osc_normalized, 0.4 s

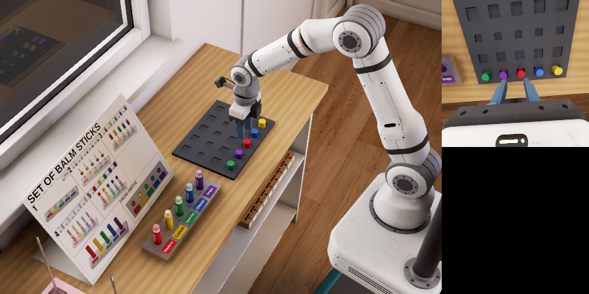R 551 54 889, -1 0 -100, 16 -99 0, 36. Camera -202 1101 2148, 44 -54 -72, -78 -63 0

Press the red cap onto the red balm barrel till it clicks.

[0.008, -0.073, -0.207, 0.000, 0.000, 0.000, 0.35]
